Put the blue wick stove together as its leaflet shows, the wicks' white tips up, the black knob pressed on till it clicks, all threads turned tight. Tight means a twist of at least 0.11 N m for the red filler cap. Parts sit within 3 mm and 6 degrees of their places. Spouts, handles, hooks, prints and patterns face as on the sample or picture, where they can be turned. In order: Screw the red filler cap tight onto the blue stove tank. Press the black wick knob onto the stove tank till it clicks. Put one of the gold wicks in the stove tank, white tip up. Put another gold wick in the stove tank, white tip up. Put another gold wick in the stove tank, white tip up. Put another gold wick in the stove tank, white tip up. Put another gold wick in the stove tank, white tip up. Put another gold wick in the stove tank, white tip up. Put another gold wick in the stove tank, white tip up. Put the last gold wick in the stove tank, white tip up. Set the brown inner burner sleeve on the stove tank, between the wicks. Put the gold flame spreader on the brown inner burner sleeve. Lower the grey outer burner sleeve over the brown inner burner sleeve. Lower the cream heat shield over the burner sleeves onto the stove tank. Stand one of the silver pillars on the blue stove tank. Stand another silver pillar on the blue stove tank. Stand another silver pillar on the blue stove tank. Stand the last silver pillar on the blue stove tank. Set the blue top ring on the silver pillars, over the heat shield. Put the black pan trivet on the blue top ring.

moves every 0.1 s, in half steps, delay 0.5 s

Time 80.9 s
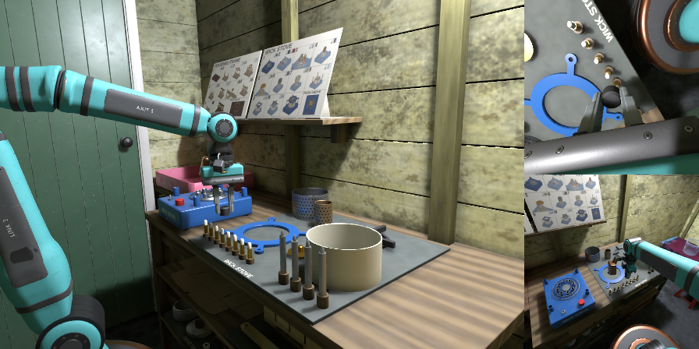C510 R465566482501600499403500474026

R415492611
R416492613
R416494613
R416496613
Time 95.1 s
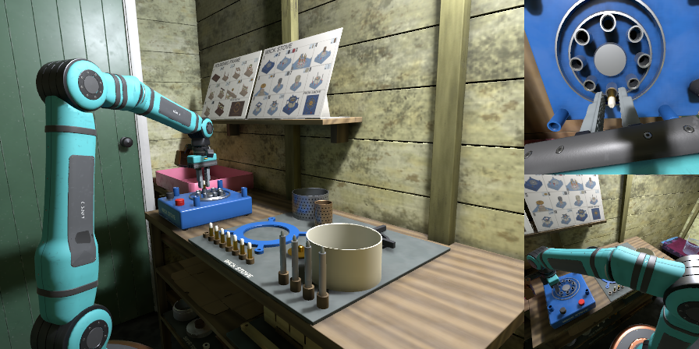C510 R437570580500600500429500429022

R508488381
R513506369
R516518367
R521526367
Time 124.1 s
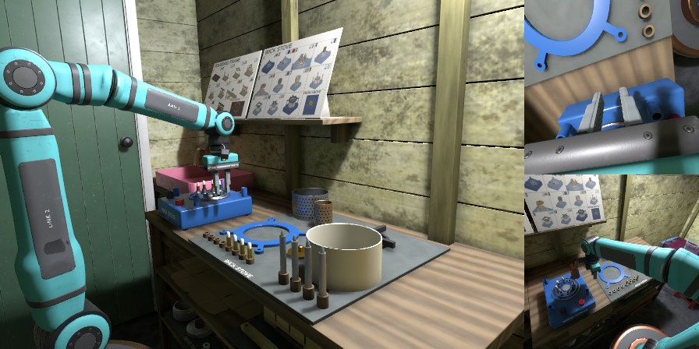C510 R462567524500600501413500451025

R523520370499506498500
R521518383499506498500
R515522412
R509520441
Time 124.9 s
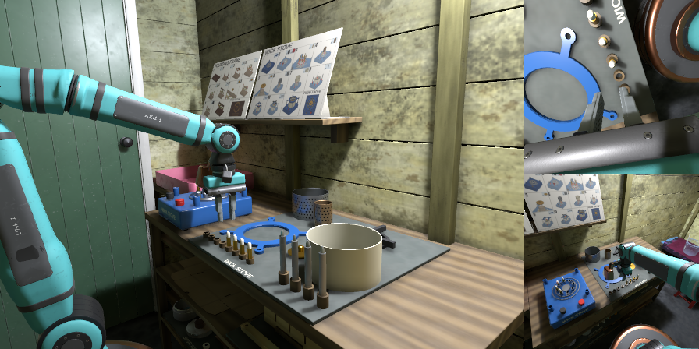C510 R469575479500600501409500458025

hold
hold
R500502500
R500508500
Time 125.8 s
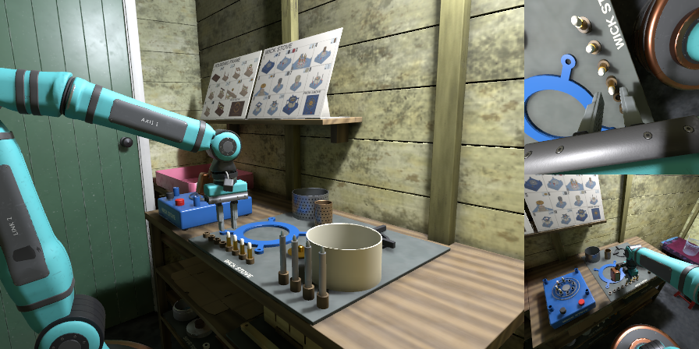C510 R470578474500600500409500458025

R499520498
hold
hold
hold
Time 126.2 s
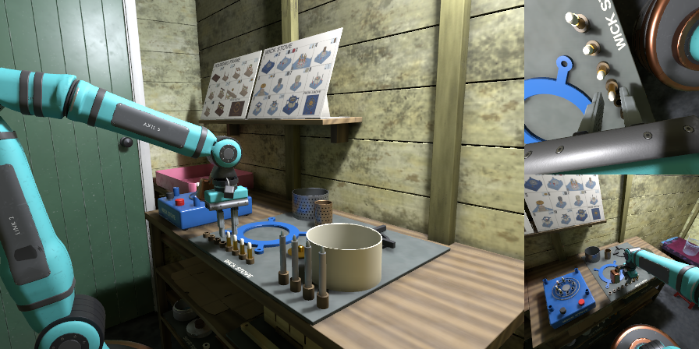C510 R471583474500600500409500458025

R498498501500500500482
hold
hold
R499498498
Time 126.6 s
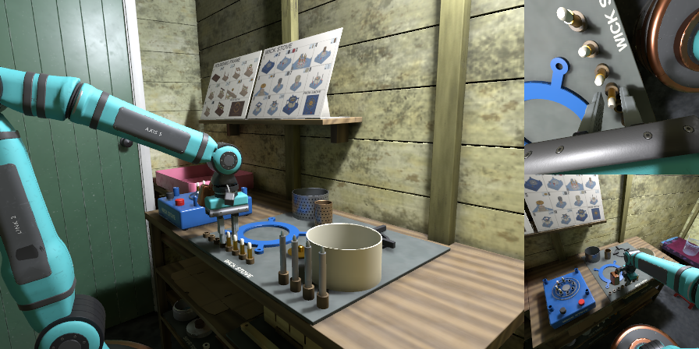C510 R471587474500600500409500458025

hold
hold
hold
hold
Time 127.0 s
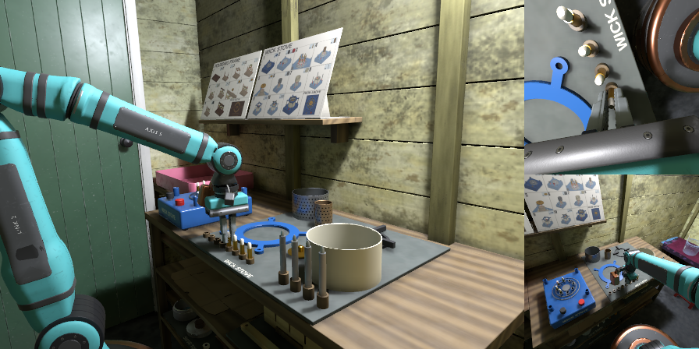C510 R471587474500600500409500458010

R497492499
R497482499
R497460502
R495434508
R489414525
R480408549
R469418574
R458436594
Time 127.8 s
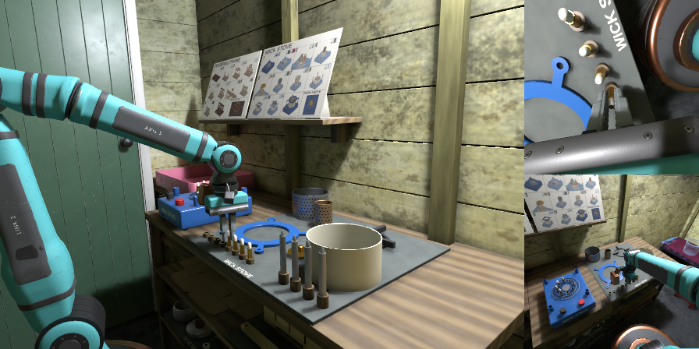C510 R470585474500600500409500458010

R452454607
R450466616
R449474618
R449478618
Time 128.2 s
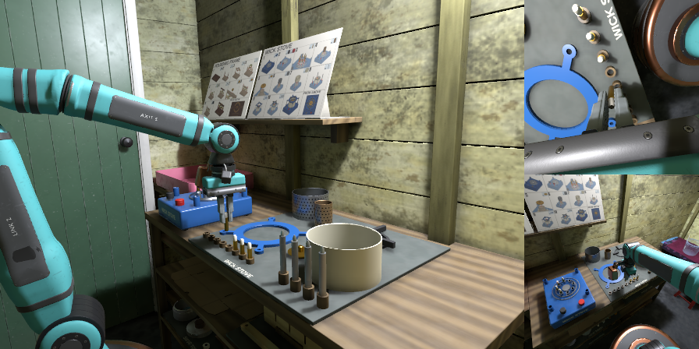C510 R468570481500600500409500458010

R448482619
R448484619
R449484621
R449484621
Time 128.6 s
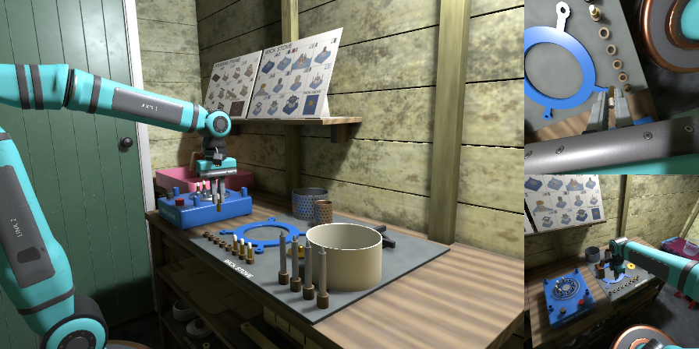C510 R461564498500600499409500458010

R449488621
R449488621
R449492621
R449492621
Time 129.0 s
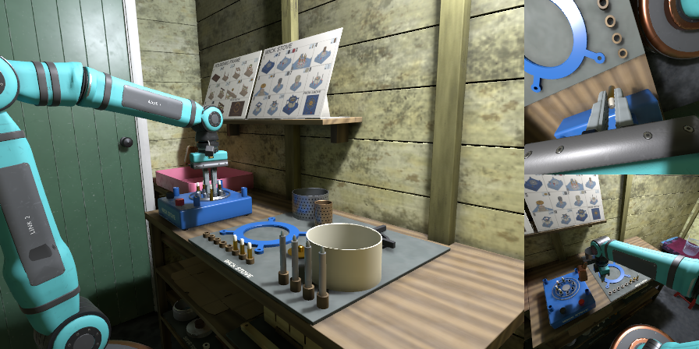C510 R453561518500600499409500458010

R450498616
R455508608
R464516584
R475522556
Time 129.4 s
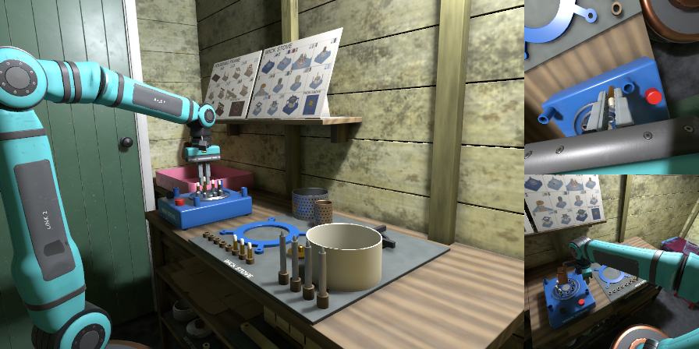C510 R444559539500600499409500458010

R487520529
hold
hold
hold
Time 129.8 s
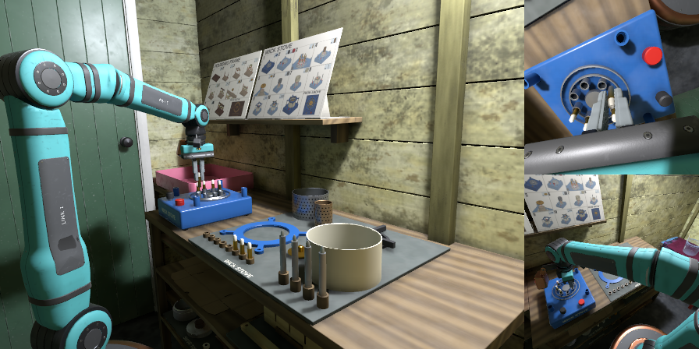C510 R436559558500600499409500458010

hold
R501502497
R501510497
R500522496
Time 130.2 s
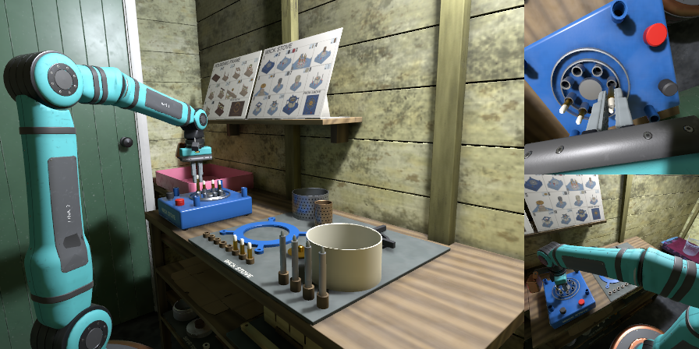C510 R434562564500600500409500458010

R500532496
R500538496
R501538497
R499532498
R499524498
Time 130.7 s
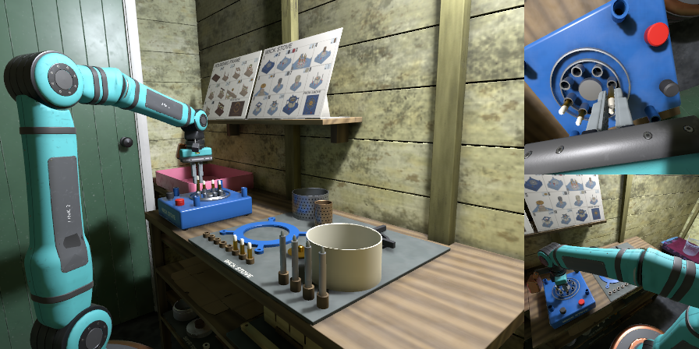C510 R434564564500600500409500458010

R499514498
hold
hold
R499504498
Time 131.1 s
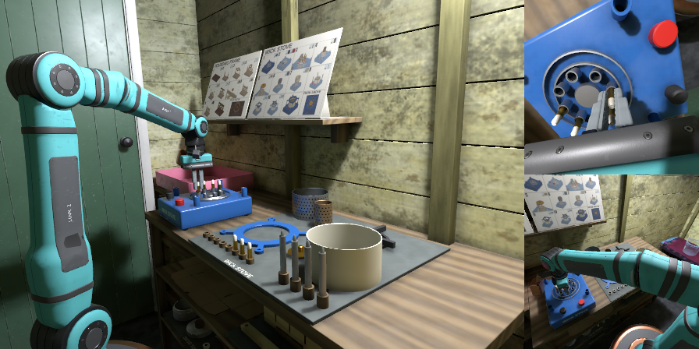C510 R434569564500600500409500458010

R499500498500500500511
hold
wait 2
R501492497
R501482497
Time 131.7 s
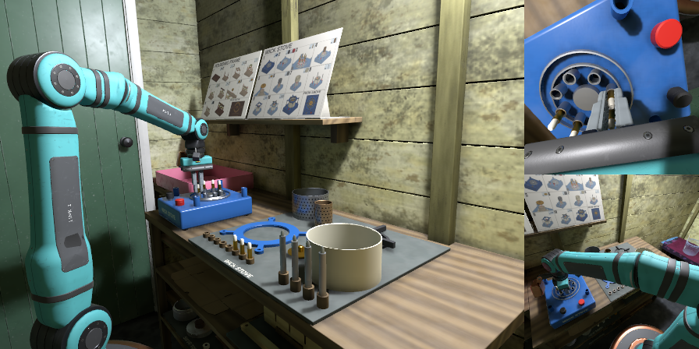C510 R434571564500600500409500458010

R501466497
R501448495
R503436486
R516442460
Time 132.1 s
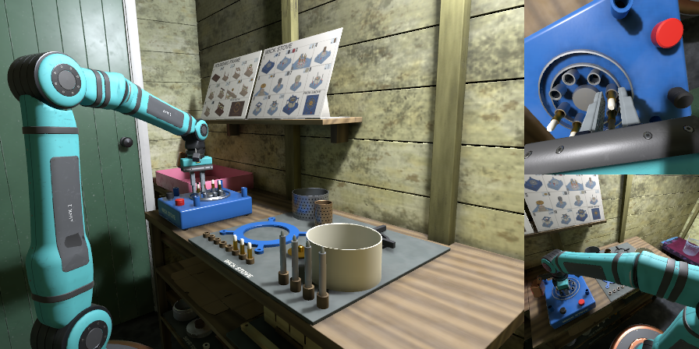C510 R434571564500600500409500458021

R528458430500500500504
R541480401
R549498383
R553512373
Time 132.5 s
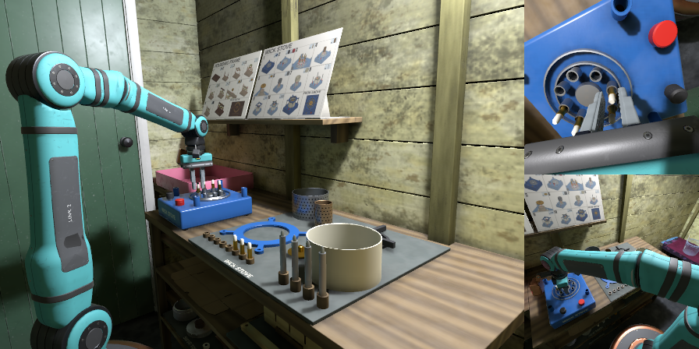C510 R434566564500600500409500458021

R553520371
R555524370
R553528371
R554530372
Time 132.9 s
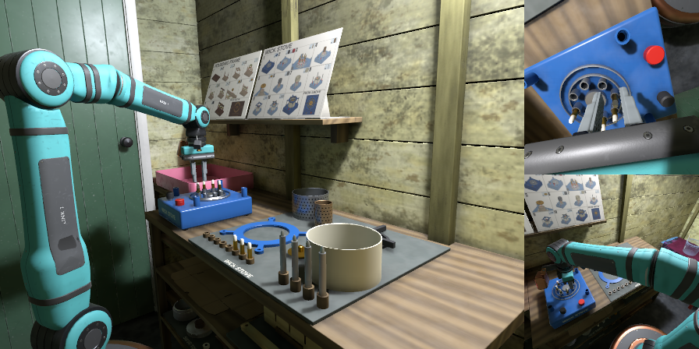C510 R438559554500600500409500458025

R554530372
R554530372
R555530370
R555528370
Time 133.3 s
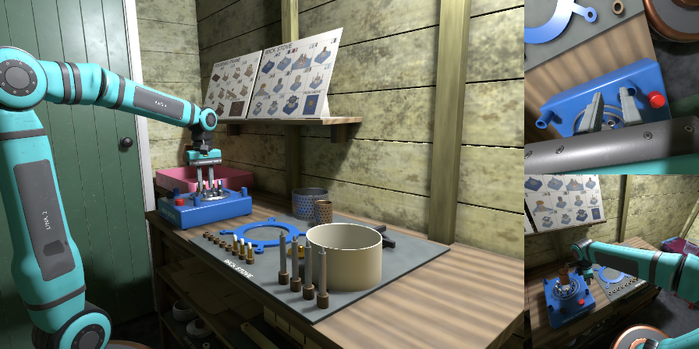C510 R447562533500600501409500458025

R555524370
R555522370
R554518372
R553518378
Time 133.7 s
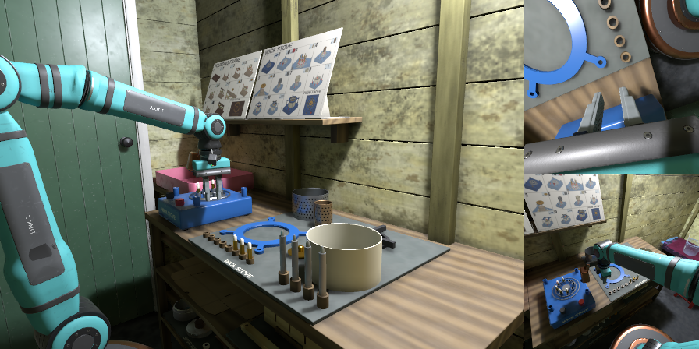C510 R457568511499600501409500458025

R548520388
R536522416
R523522445
R511516472
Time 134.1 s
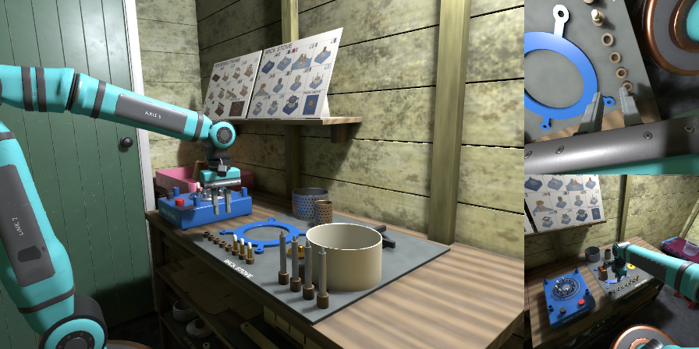C510 R466572489499600501409500458025

R505508488
hold
hold
hold
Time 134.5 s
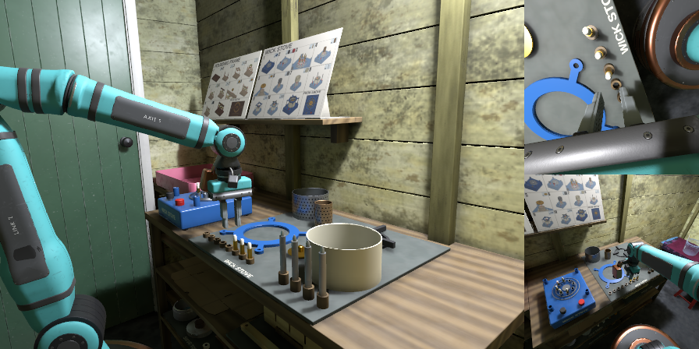C510 R474576470500600501409500458025

R499502498
R499508498
R500518500
R498528501
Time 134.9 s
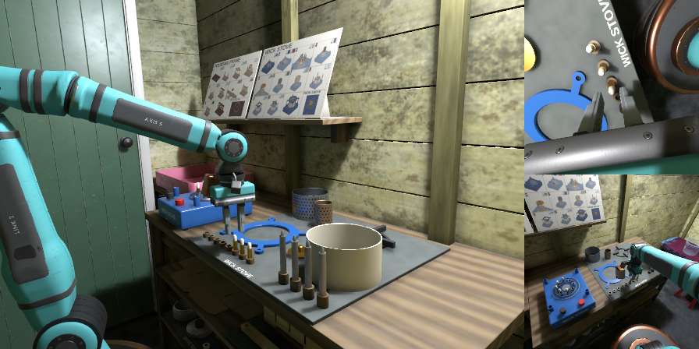C510 R476578467500600500409500458025

R498536501
R497536499
R497528499
R499518498
hold
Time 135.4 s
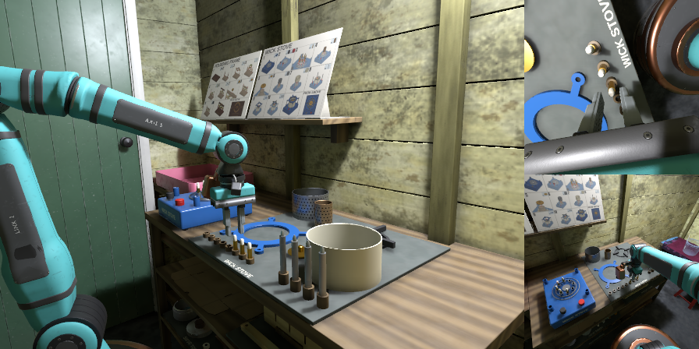C510 R476580467500600500409500458025

R499504498
hold
R497500499500500500482
hold
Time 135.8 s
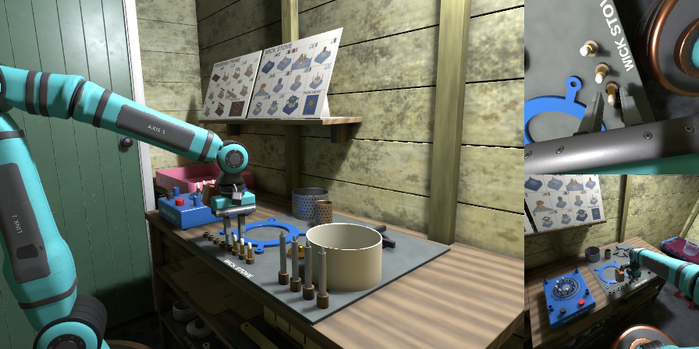C510 R476586467500600500409500458025

hold
hold
hold
hold
